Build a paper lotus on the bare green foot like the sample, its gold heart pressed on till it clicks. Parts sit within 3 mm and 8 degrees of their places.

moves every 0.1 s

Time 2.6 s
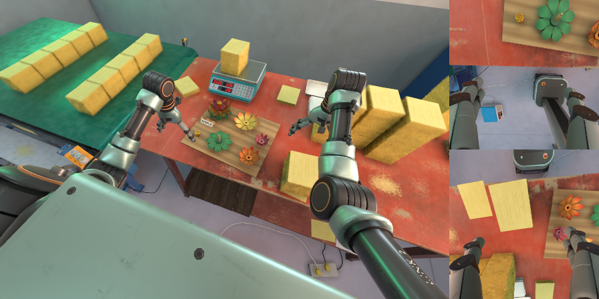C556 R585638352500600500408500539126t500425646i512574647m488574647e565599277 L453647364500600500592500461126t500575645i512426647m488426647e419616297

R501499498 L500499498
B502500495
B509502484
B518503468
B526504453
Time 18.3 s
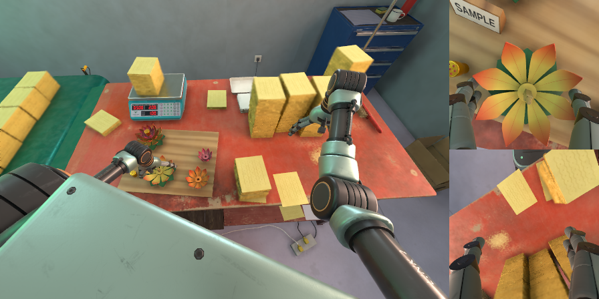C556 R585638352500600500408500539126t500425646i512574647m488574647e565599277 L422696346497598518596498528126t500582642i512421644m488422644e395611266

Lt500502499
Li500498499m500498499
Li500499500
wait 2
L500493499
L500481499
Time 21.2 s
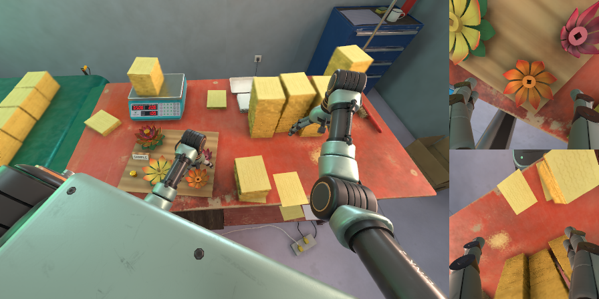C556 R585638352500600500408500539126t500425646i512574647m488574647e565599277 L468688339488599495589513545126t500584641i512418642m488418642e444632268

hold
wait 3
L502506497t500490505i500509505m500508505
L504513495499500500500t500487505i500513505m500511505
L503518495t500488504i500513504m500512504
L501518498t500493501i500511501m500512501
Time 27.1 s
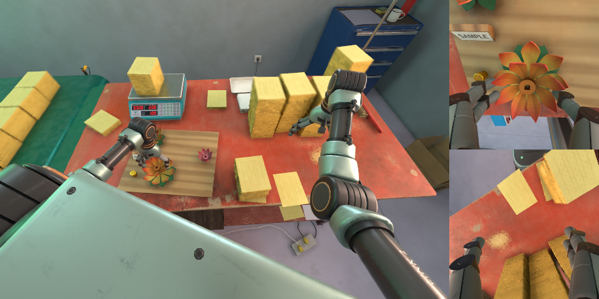C556 R585638352500600500408500539126t500425646i512574647m488574647e565599277 L422683347489599490599510490088t500555645i512448647m488452647e400613279

L501506499t500497501i500504501m500501500
L500506499t500496500i500504500
L500507499t500494500
L500508499t500492500i500506500m500502500
L500509499
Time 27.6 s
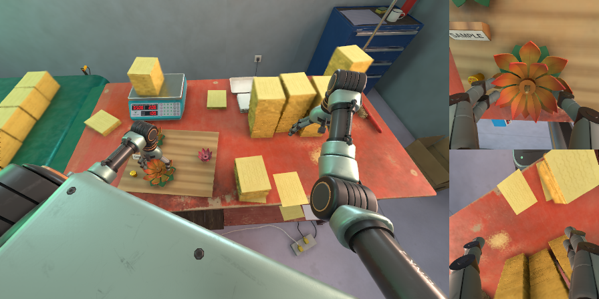C556 R585638352500600500408500539126t500425646i512574647m488574647e565599277 L422688347489599490599510490088t500555645i512448647m488452647e403615278

L500506499t500494501
L500504499m500501500
L500501499t500495501i500505501
hold
hold
Lt500498500i500502500m500501500
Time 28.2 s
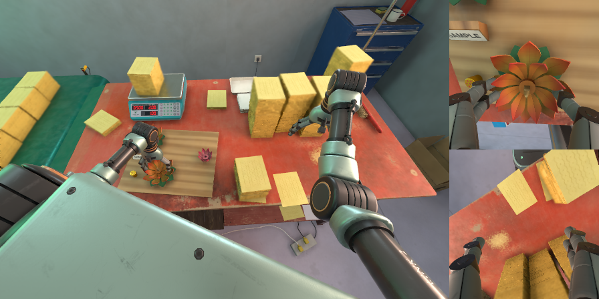C556 R585638352500600500408500539126t500425646i512574647m488574647e565599277 L422690347489599490599510490088t500555646i512449647m488452647e404616278

Lt500500499i500500499m500501500
Lt500502500i500498500m500498500
Lt500503500i500497500m500497500
Lt500503500i500496500m500495500
Lt500505500i500494500m500490500
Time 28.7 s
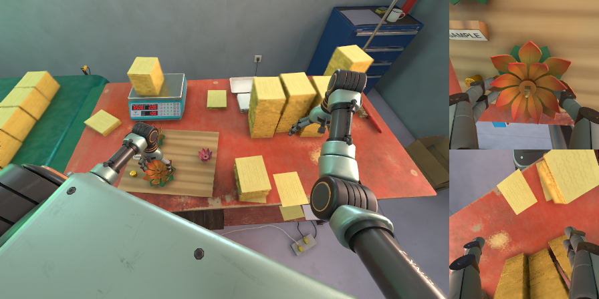C556 R585638352500600500408500539126t500425646i512574647m488574647e565599277 L422690347488599490599511490096t500559645i512445647m488448647e404616278

hold
Lt500502500i500497500
hold
hold
L501492499
L501481499
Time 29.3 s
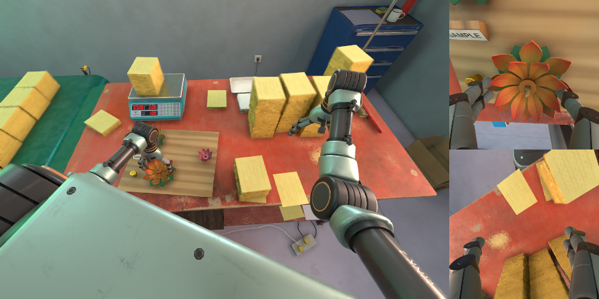C556 R585638352500600500408500539126t500425646i512574647m488574647e565599277 L422689347488599490599511490103t500562646i512441647m488441647e404616278

L503468500t500499500
L508458502500499500500
L520466506501499500500
L536484514502499501500t500499500
L546501519502498501500
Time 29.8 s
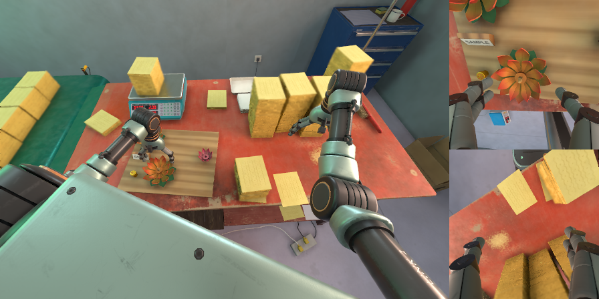C556 R585638352500600500408500539126t500425646i512574647m488574647e566599277 L431674351488599492599511492103t500561645i512441647m488441647e406616283

L550509520503498501500
L550513520503498501500
L547514519503498501500
L547514519503498501500
L546513518503499502500
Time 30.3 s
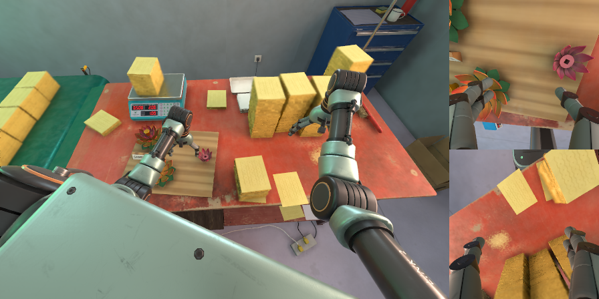C556 R585638352500600500408500539126t500425646i512574647m488574647e565599277 L457681362487599495599513496102t500560645i512441647m488441647e438626289

L544512518504499501500
L538511515504499501500
L529508511
L520505507502499500500
L510502504
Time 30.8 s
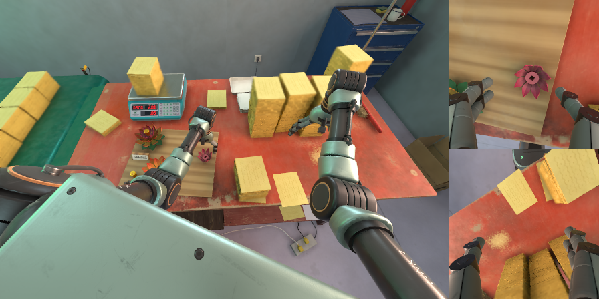C556 R585638352500600500408500539126t500425646i512574647m488574647e564599277 L476687370485599500599515498102t500560645i512441647m488441647e456623295

L503500500
L500499499
hold
hold
hold
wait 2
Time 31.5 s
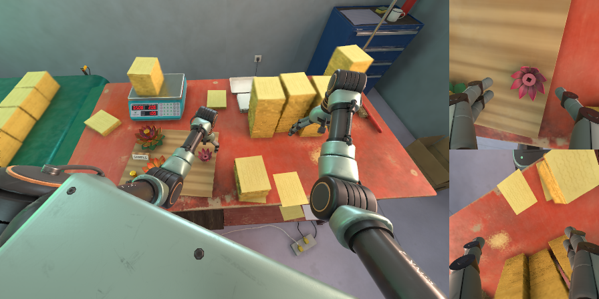C556 R585638352500600500408500539126t500425646i512574647m488574647e565599277 L477688370485599500599515499102t500560645i512441647m488441647e457623295

L500506498t500492500i500508500m500508500
L500514498500501500500t500496500i500502500m500503500
L501518498t500486501i500510501m500511501
L501517498500501500500t500497500i500505500m500505500
L501514498t500500499
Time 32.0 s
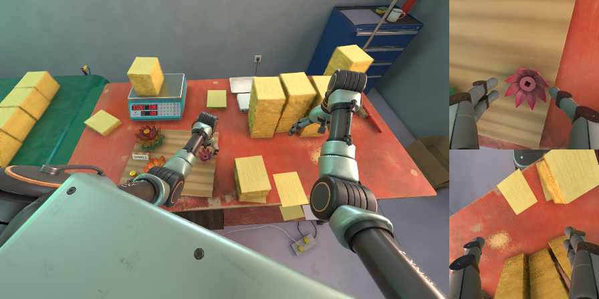C556 R585638352500600500408500539126t500425646i512574647m488574647e565599277 L477696369485599500599515497083t500550646i512450647m488450647e458622296

L501511498500501500500t500502499i500503499m500502499
L500506498t500499500
Li500501500m500501500
Lt500487500i500510500m500510500
Lt500498500i500499500m500500501
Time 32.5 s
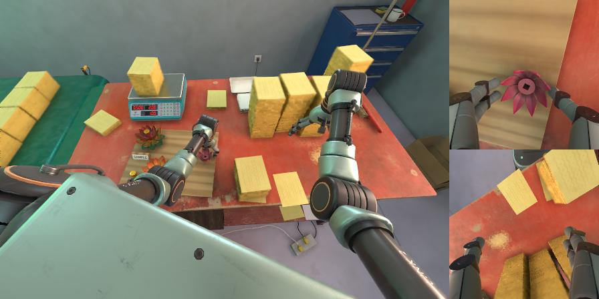C556 R585638352500600500408500539126t500425646i512574647m488574647e565599277 L477699369485599500599515497078t500549646i512454647m488454646e459622296

Lt500498500i500503500m500503500
Lt500494500i500505500m500505500
Lt500491500i500508500m500510500
Lt500491500i500505500m500505500
Lt500499500i500501500m500501500
Lt500494499i500505499m500505499
Lt500488498i500509499m500509499
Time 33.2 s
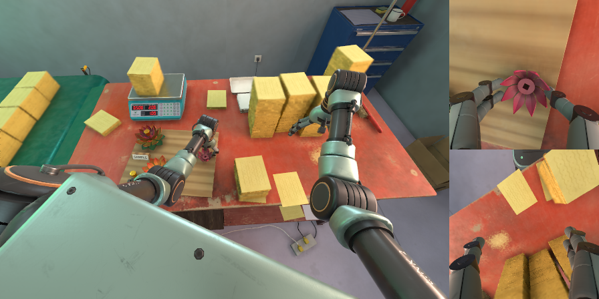C556 R585638352500600500408500539126t500425646i512574647m488574647e565599277 L477698369485599500599515497064t500541646i512460646m488460647e459622296

Lt500486498i500510499m500510499
L500498499t500485498i500512499m500512499
L500496499
L500493499i500512499
L497487498i500511499
L493481496501499500500
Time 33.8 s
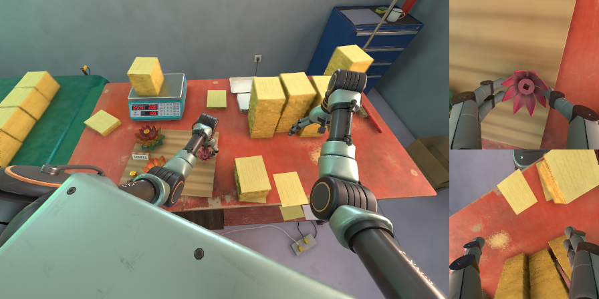C556 R585638352500600500408500539126t500425646i512574647m488574647e565599277 L476696369485599500599515497060t500540645i512462646m488462647e458623295

L481477490500496500500
L468475485500494500500
L460477482500493500500
L457480479500492500500
L457482480500492500500
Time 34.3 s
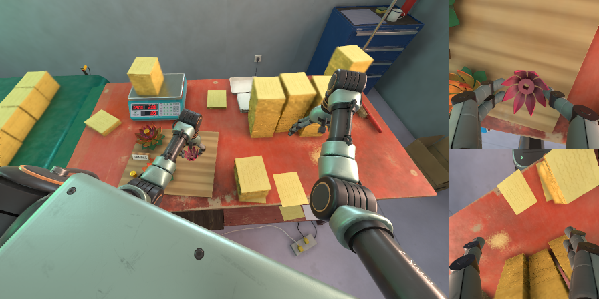C556 R585638352500600500408500539126t500425646i512574647m488574647e565599277 L460684362485599499599515508060t500539645i512463647m488462647e441627287

L457482480499492500500
L457482480499492500500
L457482480500491501500
L456483480500491501500
L458485480499492500500
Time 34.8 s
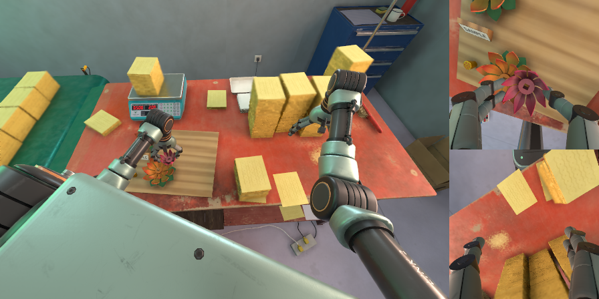C556 R585638352500600500408500539126t500425646i512574647m488574647e565599277 L436675351485599497596516523060t500539645i512463647m488463647e411619281

L465493483499494500500
L473502486500495500500
L485509492
L495511496500499500500
L500507498
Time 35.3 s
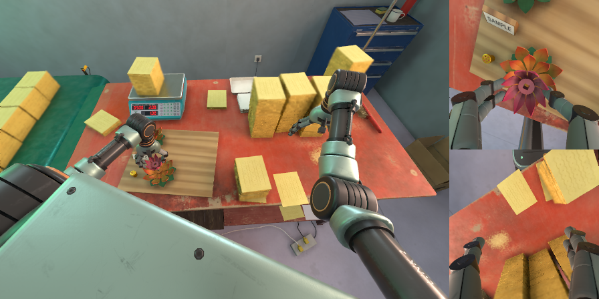C556 R585638352500600500408500539126t500425646i512574647m488574647e565599277 L423676346486599495594515530060t500539645i512463647m488463647e397610278

hold
hold
hold
hold
hold
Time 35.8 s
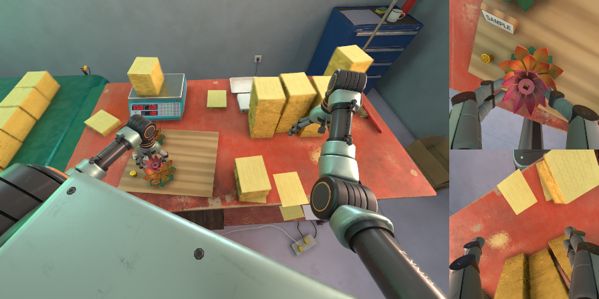C556 R585638352500600500408500539126t500425646i512574647m488574647e565599277 L423677346485599495594515530060t500539645i512463647m488463647e397610278

hold
hold
hold
L501498499
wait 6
L500501498
L499504498
L499506498
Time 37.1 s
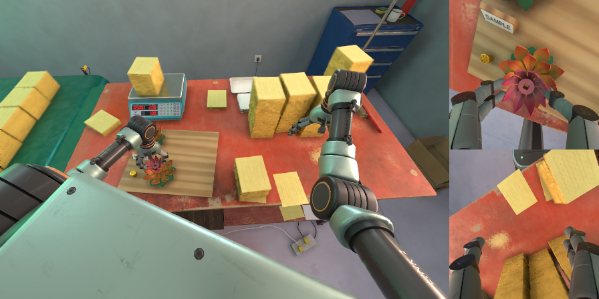C556 R585638352500600500408500539126t500425646i512574647m488574647e565599277 L423678346485599495594516530060t500539645i512463647m488463647e397611277

L500506498501500499500
L501505498
L500505498500500500500
L500506499
L500505499
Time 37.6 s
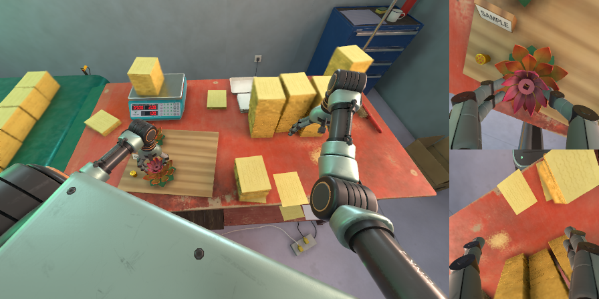C556 R585638352500600500408500539126t500425646i512574647m488574647e565599277 L423682346486599495594515531060t500539645i512463647m488463647e399612276

L501505499
L501505499
L500507499
L500507498
L500504498
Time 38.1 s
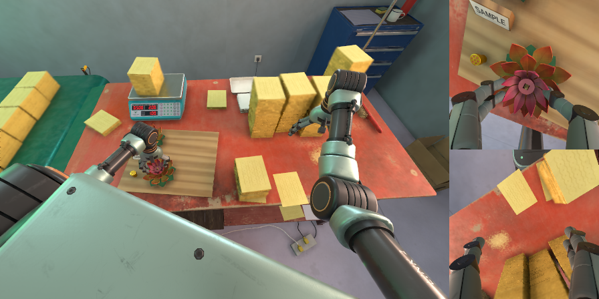C556 R585638352500600500408500539126t500425646i512574647m488574647e565599277 L423686346486599495594515530060t500539645i512463647m488463647e401614276

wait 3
Lt500493499i500505499m500505499
Lt500501500i500501500m500501500
Lt500502500i500498500m500498500
Lt500502500i500497500m500497500
L501499499t500503500i500496500m500496500
Lt500504500i500495500m500495500
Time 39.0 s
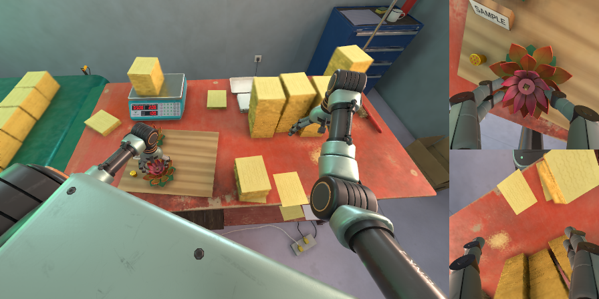C556 R585638352500600500408500539126t500425646i512574647m488574647e565599277 L423687346486599495594515531066t500543646i512460647m488460647e401615275

Lt500504500
Lt500502500
hold
hold
L500492499
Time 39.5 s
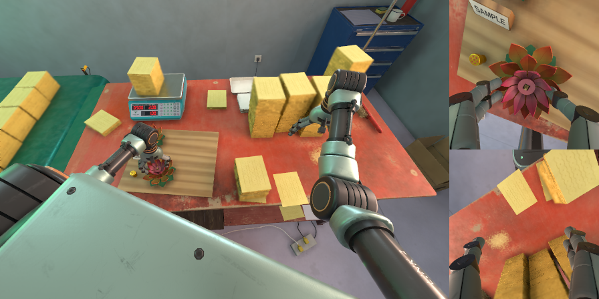C556 R585638352500600500408500539126t500425646i512574647m488574647e565599277 L423687346486599495594515531072t500545646i512456647m488456647e401615275

L500480499t500501500
L497469499500499500500
L490460499500497498500
L479472498499493496500
L465498498498488494500
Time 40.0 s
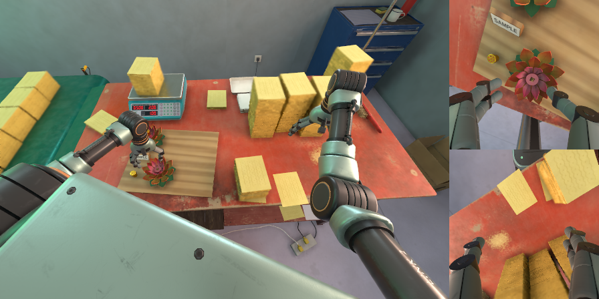C556 R585638352500600500408500539126t500425646i512574647m488574647e565599277 L420673346488599496593513534073t500546646i512456647m488456647e388600279

L456517499498484492500
L454525500498484492500
L459525499498486493500
L465522498499488494500
L473517498499490496500
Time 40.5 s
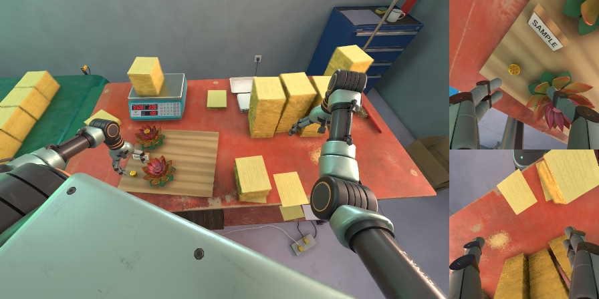C556 R585638352500600500408500539126t500425646i512574647m488574647e565599277 L396685346505599489581502559073t500546646i512456647m488456647e383592280

L482510499500493497500
L490506498500496498500
L496502498
hold
hold
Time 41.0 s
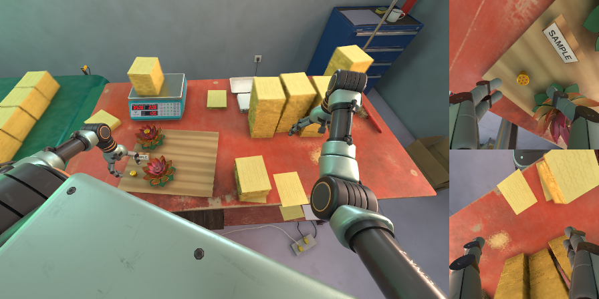C556 R585638352500600500408500539126t500425646i512574647m488574647e565599277 L391689346509599489576500565073t500546646i512456647m488456647e384594281

hold
hold
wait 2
L501506498t500492500i500508500m500508500
L501513498t500488500i500512500m500512500
L501517497t500488500i500512500m500512500
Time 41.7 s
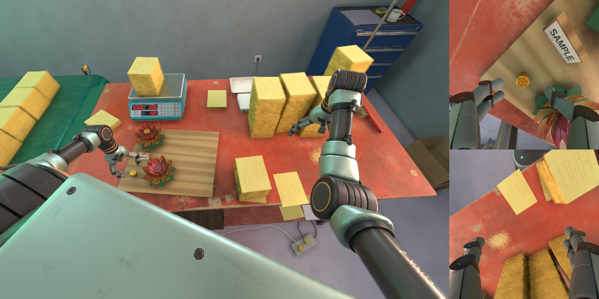C556 R585638352500600500408500539126t500425646i512574647m488574647e565599277 L391691346509599489576500565066t500542646i512459647m488459647e386597281

L501517498t500489500i500511500m500511500
L500515498t500492499i500506499m500506499
L500511498t500497500i500503500m500503500
L501506498t500492498i500506499m500506499
L500501498500499501500t500484495i500513497m500513497
